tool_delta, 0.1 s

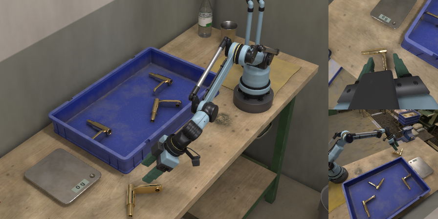R -68 1106 1053, -63 78 1, -8 -7 99, 56. Camera 1213, -1 63 77, 100 1 0

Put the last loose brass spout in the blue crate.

R497499509
